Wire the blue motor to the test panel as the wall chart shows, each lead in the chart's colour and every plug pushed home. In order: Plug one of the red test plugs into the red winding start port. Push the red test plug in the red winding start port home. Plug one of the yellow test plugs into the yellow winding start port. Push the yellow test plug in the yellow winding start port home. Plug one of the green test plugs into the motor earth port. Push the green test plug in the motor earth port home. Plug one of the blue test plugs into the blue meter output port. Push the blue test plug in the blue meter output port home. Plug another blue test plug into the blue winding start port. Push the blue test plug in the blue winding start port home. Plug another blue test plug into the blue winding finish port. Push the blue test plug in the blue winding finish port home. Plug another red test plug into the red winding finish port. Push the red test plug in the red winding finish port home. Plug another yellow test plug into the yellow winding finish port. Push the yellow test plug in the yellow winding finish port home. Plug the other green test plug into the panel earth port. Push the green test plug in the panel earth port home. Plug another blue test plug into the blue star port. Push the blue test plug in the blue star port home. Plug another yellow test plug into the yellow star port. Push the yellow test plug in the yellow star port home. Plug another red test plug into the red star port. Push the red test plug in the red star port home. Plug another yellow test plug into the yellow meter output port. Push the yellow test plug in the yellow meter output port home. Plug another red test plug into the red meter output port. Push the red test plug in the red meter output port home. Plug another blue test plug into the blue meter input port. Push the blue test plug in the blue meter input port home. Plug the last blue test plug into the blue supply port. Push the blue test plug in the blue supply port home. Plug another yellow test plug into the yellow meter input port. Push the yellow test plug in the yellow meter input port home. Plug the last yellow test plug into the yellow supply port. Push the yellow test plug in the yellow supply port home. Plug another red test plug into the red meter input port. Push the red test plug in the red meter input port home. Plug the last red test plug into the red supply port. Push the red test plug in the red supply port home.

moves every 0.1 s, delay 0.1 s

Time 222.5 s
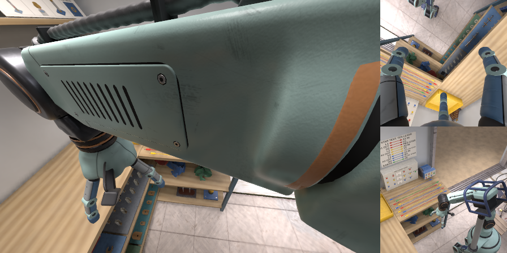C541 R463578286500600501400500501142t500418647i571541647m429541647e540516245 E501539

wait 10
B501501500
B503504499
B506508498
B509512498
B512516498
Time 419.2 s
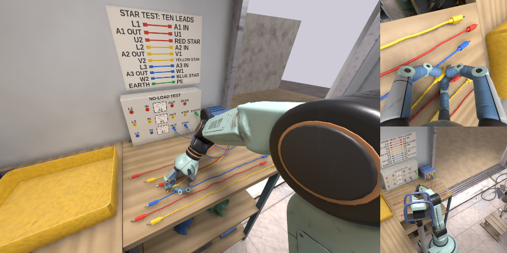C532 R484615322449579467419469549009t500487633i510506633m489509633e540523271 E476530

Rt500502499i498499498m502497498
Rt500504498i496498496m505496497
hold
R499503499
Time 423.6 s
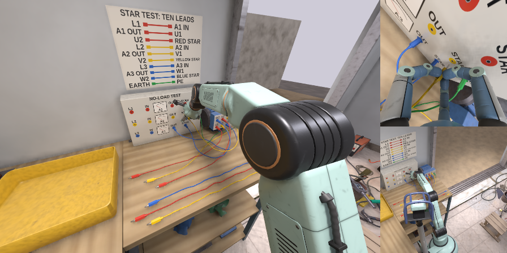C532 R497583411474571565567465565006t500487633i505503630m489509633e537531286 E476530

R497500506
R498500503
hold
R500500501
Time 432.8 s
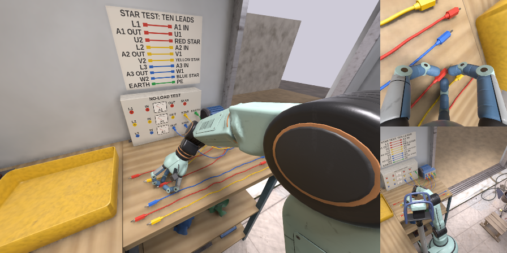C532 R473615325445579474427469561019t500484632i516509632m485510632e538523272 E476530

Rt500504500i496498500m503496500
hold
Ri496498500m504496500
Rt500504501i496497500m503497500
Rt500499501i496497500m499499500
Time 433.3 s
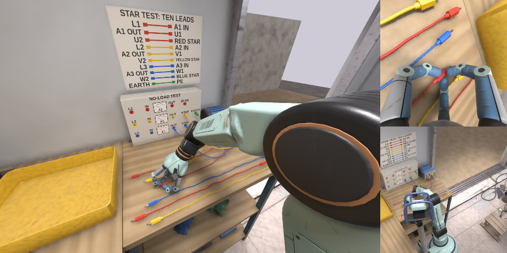C532 R473615325445579474427469561012t500487632i512507633m488508633e538523272 E476530

Ri496497500
Ri496498500
Rt500501499i499500499m500498499
Rt500503499i497499498m503497498
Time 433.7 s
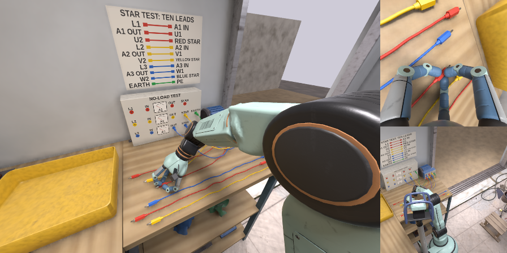C532 R473615325445579474427469561009t500487632i509505633m488508633e538523272 E476530

Rt500504498i496498497m505496497
hold
R499499500
R500494500
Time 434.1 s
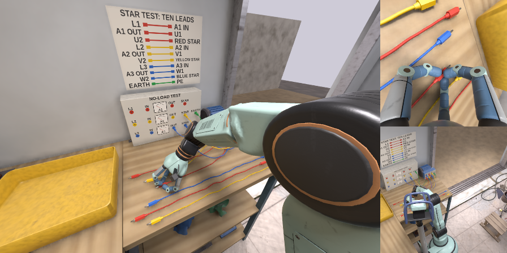C532 R473615325445579474427469561007t500487632i507504631m489509633e538523272 E476530

R502484501m504496497
R505476502m503496497
R506476503
R506480503
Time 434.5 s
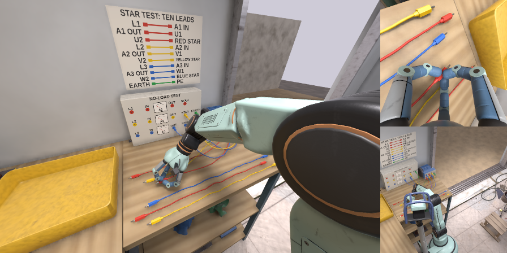C532 R475608326444579474427469561007t500487633i506503630m489508633e540522269 E476530

R504488502t500503498
Ri500500501
hold
hold
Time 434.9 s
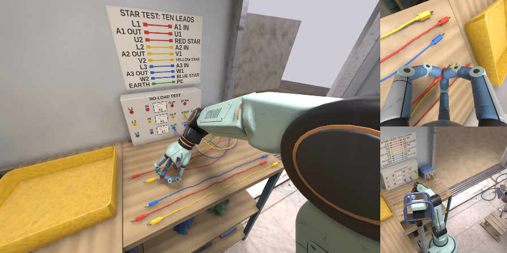C532 R476603326444579474427469561007t500487633i506503630m489508633e541521268 E476530

hold
hold
hold
R501497504500505500500
R503492510500511501500
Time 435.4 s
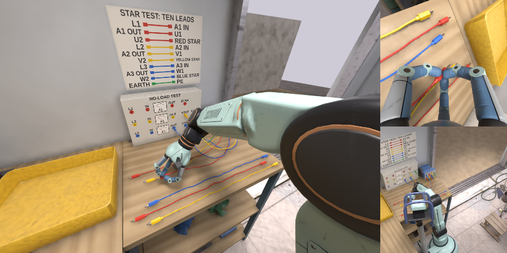C532 R476604326444579474427469561006t500487633i506503631m489508633e540521268 E476530

R506485519500518501500
R509480529500524501500
R512475537500527502500i499500499
R514472543500527502500m504497497
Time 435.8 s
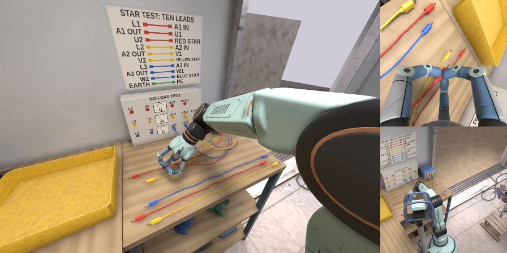C532 R478597335439578489446468578006t500487633i506503631m489508633e542520264 E476530

R515470547500527501500i498499498
R516471548501525501500t500504498m505496497
R516471549501524501500
R516472549501523501500i499499500
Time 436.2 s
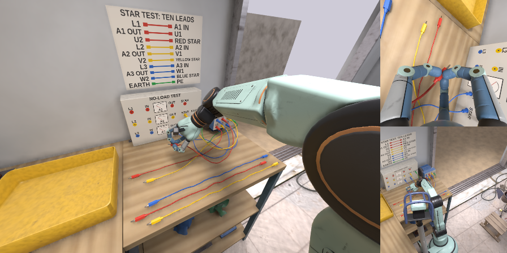C532 R485585356437577514481467593006t500487633i505503630m489508633e543520264 E476530

R516473550501523501500
R516474550501524502500
R516476549502526501500
R516478549502528501500
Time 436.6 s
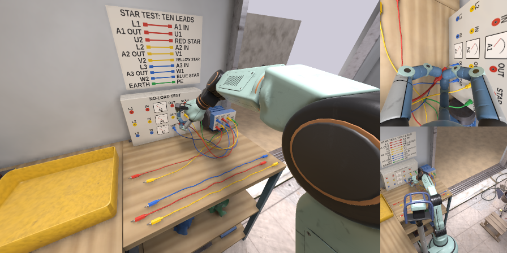C532 R492573378444575535514467593005t500487633i505503629m489508633e542522270 E476530

R514483546502529501500
R512488542503529501500
R507494533503524500500
R502499526502518500500
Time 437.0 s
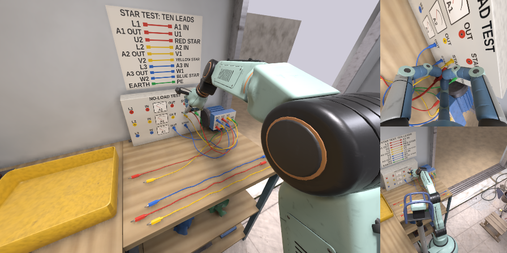C532 R499565398462574556552466579005t500487633i505503629m489508633e540526278 E476530

R498501519501511500500i500500501m504495496
R497502512501505500500
Ri501500501
R500500501t500503498i502501502m503496497
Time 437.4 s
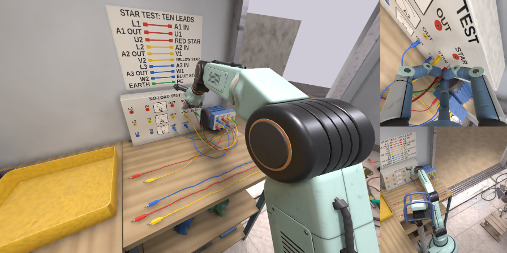C532 R500564407473573563565465567005t500487633i505503630m489508633e538529284 E476530

hold
hold
R497501505i501500501
R494502509501500500500
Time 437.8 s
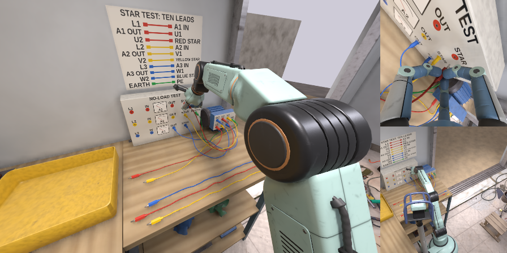C532 R499565407473572564565465567006t500487633i506504631m489508633e538529284 E476530

R493502512
R494501511
R496501509
R497500506501501501500
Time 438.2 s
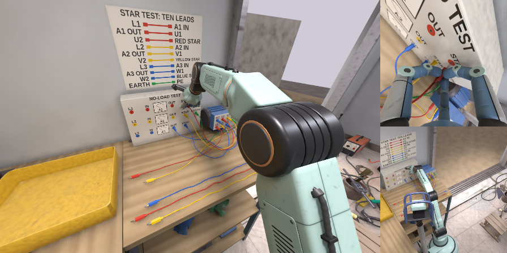C532 R497565412473572564565464567007t500487633i506504631m489508633e536532289 E476530

R498500503
hold
hold
Ri499500500
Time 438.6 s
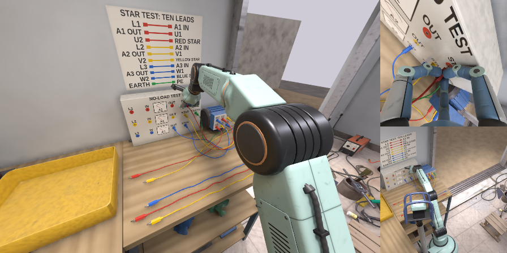C532 R496565414473571565566465566007t500487633i507503631m489508633e536533290 E476530

Ri499499499m504496496
Rm503497497
Rm504496496
R500499501503499501500t500506496i496498497m507495494
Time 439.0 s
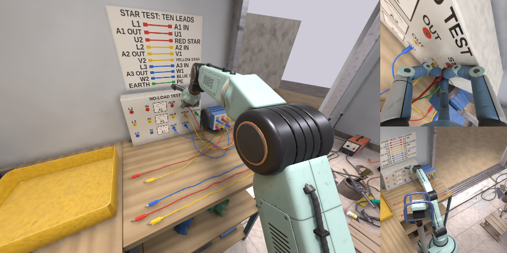C532 R496565414473571565566464566006t500487633i506503631m488508633e536533290 E476530

R500498501506499503500t500508494i493497495m510493492
R500499501507499503500t500509494i492496495m512492491
R499499501506499502500t500508494i496498497m511493492
R498499503504499502500t500509493i496497497m512492490
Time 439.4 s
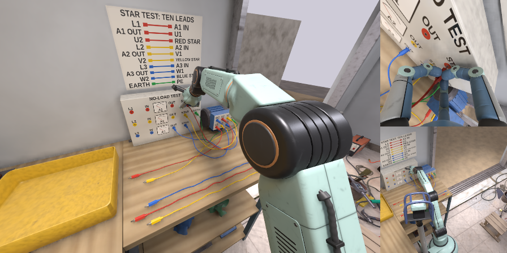C532 R496565414470565570566461564004t500487633i503502628m488508633e537531287 E476530

R498499504t500511492i495497497m514491489
R499500504t500512491i494496496m515490487
Ri494496497
Ri495497497
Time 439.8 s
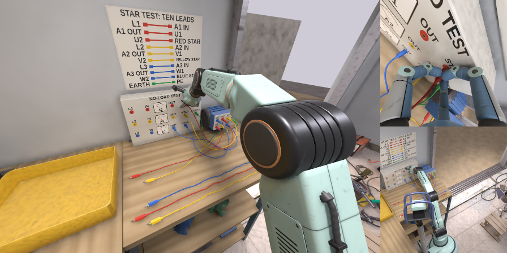C532 R496564415469563571566461564004t500487633i503502628m488508633e537530286 E476530

hold
Rt500510493i496497498m513492490
Rt500504498i498499500m505497497
R500500500t500499500i501500500m499500500
R500500499t500497500i503502500m497502500
R501500498t500495500i505503500m495503500
R502501496499500499500t500495499i509505502
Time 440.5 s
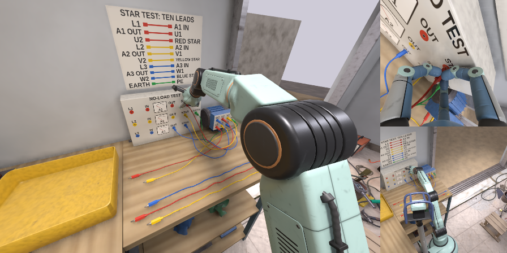C532 R496564415469562571567461564006t500486633i504502628m487508633e537530286 E476530

R503503494497499498500t500497500i509505504m498500500
R504504493497499498500t500499500
R504503493497499499500m501498499
R502502495i502501501
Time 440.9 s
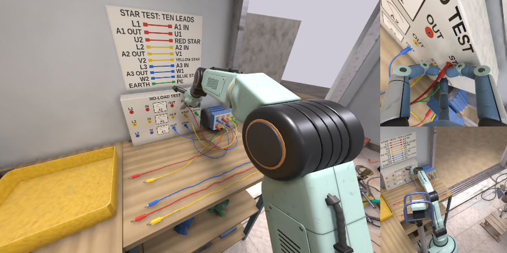C532 R497565412469565569565461565019t500482633i513507631m484510633e538529285 E476530

hold
Ri501501501
hold
Rt500505500i497498501m504498500
Ri496498500
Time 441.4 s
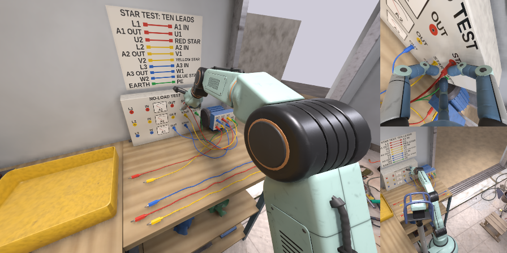C532 R497566411469566568565462566019t500482633i515509632m485509633e538529284 E476530

Rt500505500i496497500m504498500
Rt500505500i495497500m504497500
Rt500505500i496497500m504497500
Rt500505500i500500499m504497500
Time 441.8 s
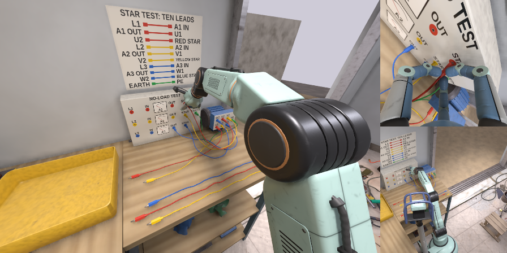C532 R497566411469566568565462566009t500488633i511506633m489506633e538529284 E476530

Rt500502498i497499498m503499498
Rt500505495i493496494m508496493
Rt500508493i489494492m512493490
Rt500507494i491495494m510494491
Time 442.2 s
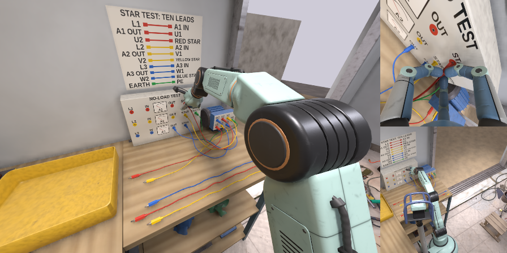C532 R497566411469566568565462566006t500489633i509505632m490506633e538529284 E476530

R500500501i492496496m510494492
R499500503i494497498
R497500506
R496501509t500509494i494497498m512494491
R495501511t500510492m513494489
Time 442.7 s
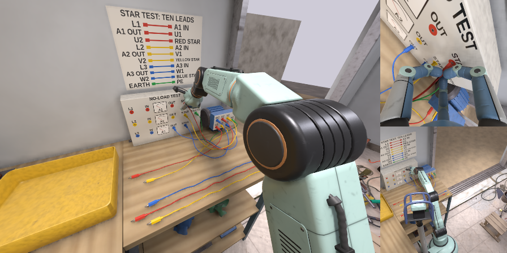C532 R497566412469567568565462566005t500488633i507503630m489505633e538530285 E476530

R495501510i491495494m514494489
R496502509t500511493
hold
hold
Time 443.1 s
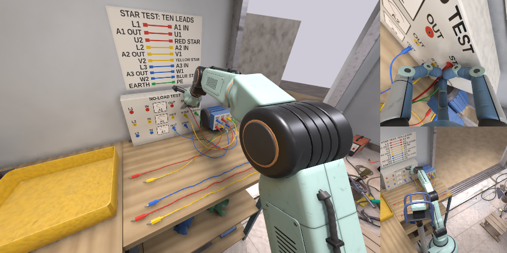C532 R496565413469567568564462567005t500488633i506503629m488505633e537531287 E476530

hold
R498503505t500506496i495497497m508496494
R498503503t500501500i499500500m501500500
R499503501t500498500i502501500m498501500
R501502499t500496500i504502500m496502500
R502501496t500494500i507504502m495503500
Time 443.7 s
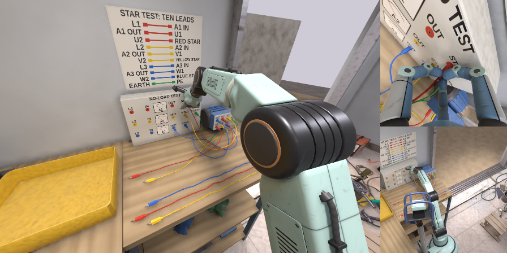C532 R497566413469566568565462566006t500487633i506504628m488505633e537530286 E476530

R503499493i508505504m497503500
R504495490500499499500t500498500m499502500
R504491487500497499500
R500491482499492500500
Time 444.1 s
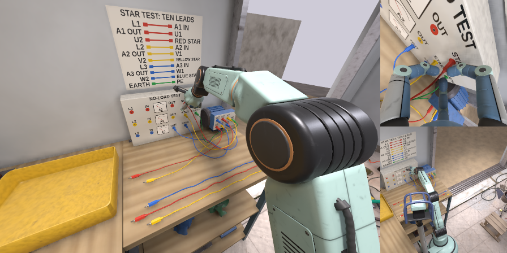C532 R498564409469567568563462567019t500482633i514508632m484508633e538529283 E476530

R496495476498486499500
R490502468497479498500
R484510462497475498500
R480518458497475498500
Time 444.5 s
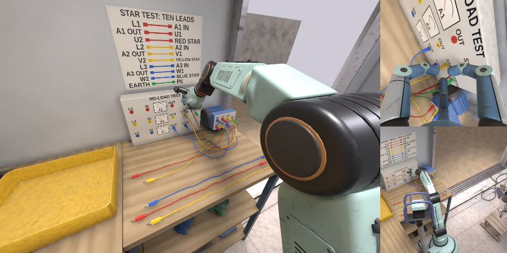C532 R495564397455569557544462581019t500482633i515509632m484508633e540525277 E476530

R479522455498476498500
R479526453498478498500
R479528453497479498500
R479529454497479498500
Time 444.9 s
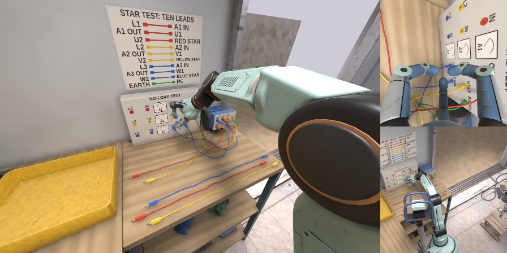C532 R485574377441572537514463592019t500482633i515509632m484508633e542522270 E476530

R479529455498480498500
R480530454499480498500
R480530455499480497500
R480531456498478497500
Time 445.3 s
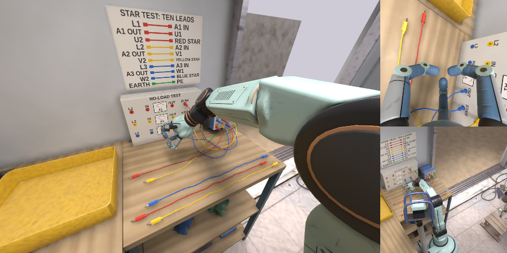C532 R476587356436574518484465592019t500482633i515509632m484508633e542520265 E476530

R481531457498477497500
R483529461499476497500
R486525467500476497500
R490519477500480497500
